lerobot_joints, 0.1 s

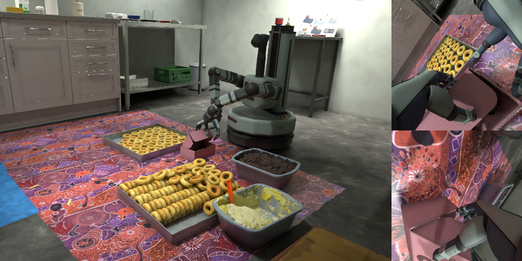R joints 112 -7 29 107 -8 26 -140, 471 75 128, 82 16 -55, -45 77 -44, 81, tips 13 -10 103, 18 88 105, 3 89 106, -10 89 102. L joints 105 31 51 87 25 -17 -90, 544 111 158, -3 6 -100, -41 91 6, 63, tips 12 -2 105, 18 -77 106, 3 -77 105, -11 -78 102. Torso joints 17. Base. Camera 1368 1926 834, -37 -87 -31, -92 38 4
{"right_j1.pos": 112.1, "right_j2.pos": -7.0, "right_j3.pos": 29.2, "right_j4.pos": 106.6, "right_j5.pos": -7.6, "right_j6.pos": 25.9, "right_j7.pos": -140.0, "right_grip.pos": 100, "right_thumb_x.pos": 12.8, "right_thumb_y.pos": -9.9, "right_thumb_z.pos": 103.4, "right_index_x.pos": 18.1, "right_index_y.pos": 88.3, "right_index_z.pos": 104.5, "right_middle_x.pos": 3.0, "right_middle_y.pos": 88.7, "right_middle_z.pos": 105.6, "right_ring_x.pos": -10.4, "right_ring_y.pos": 89.2, "right_ring_z.pos": 102.3, "left_j1.pos": 105.2, "left_j2.pos": 30.9, "left_j3.pos": 50.8, "left_j4.pos": 87.3, "left_j5.pos": 24.8, "left_j6.pos": -17.3, "left_j7.pos": -90.3, "left_grip.pos": 78, "left_thumb_x.pos": 12.5, "left_thumb_y.pos": -1.6, "left_thumb_z.pos": 105.0, "left_index_x.pos": 18.0, "left_index_y.pos": -77.1, "left_index_z.pos": 105.6, "left_middle_x.pos": 3.2, "left_middle_y.pos": -77.2, "left_middle_z.pos": 105.3, "left_ring_x.pos": -11.0, "left_ring_y.pos": -77.6, "left_ring_z.pos": 102.4, "t1.pos": 17.4, "forward.pos": 0.0, "left.pos": 0.0, "turn_left.pos": 0.0}

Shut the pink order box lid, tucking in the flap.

{"right_j1.pos": 114.2, "right_j2.pos": -3.1, "right_j3.pos": 29.4, "right_j4.pos": 111.2, "right_j5.pos": -8.9, "right_j6.pos": 25.6, "right_j7.pos": -139.0, "right_grip.pos": 100, "right_thumb_x.pos": 12.9, "right_thumb_y.pos": -10.6, "right_thumb_z.pos": 103.4, "right_index_x.pos": 18.1, "right_index_y.pos": 89.4, "right_index_z.pos": 104.5, "right_middle_x.pos": 3.0, "right_middle_y.pos": 89.4, "right_middle_z.pos": 105.6, "right_ring_x.pos": -10.4, "right_ring_y.pos": 89.7, "right_ring_z.pos": 102.3, "left_j1.pos": 103.6, "left_j2.pos": 31.8, "left_j3.pos": 50.8, "left_j4.pos": 87.3, "left_j5.pos": 22.6, "left_j6.pos": -16.7, "left_j7.pos": -91.1, "left_grip.pos": 77, "left_thumb_x.pos": 13.2, "left_thumb_y.pos": -2.7, "left_thumb_z.pos": 104.1, "left_index_x.pos": 18.0, "left_index_y.pos": -77.3, "left_index_z.pos": 105.6, "left_middle_x.pos": 3.2, "left_middle_y.pos": -77.4, "left_middle_z.pos": 105.3, "left_ring_x.pos": -10.9, "left_ring_y.pos": -77.8, "left_ring_z.pos": 102.4, "t1.pos": 17.1, "forward.pos": 0.0, "left.pos": 0.0, "turn_left.pos": 0.0}
